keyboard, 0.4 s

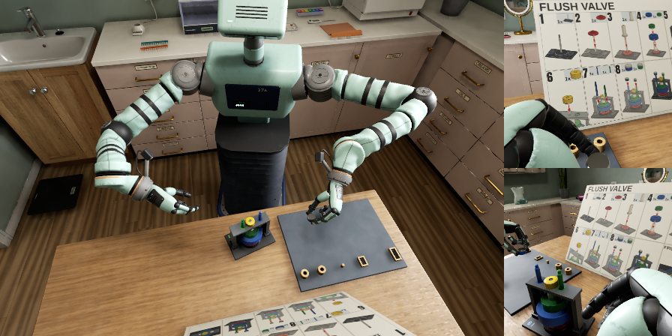R -159 610 393, 61 67 41, 56 0 -83, 21, tips 13 16 105, 13 63 105, 5 36 62. L 173 647 368, -65 73 -21, -30 0 95, 8, tips 13 -24 105, 13 -52 106, 6 -37 56. Base. Camera 772, 1 77 64, 100 -1 0

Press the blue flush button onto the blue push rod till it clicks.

L> a88 r35 w1 e11 x8
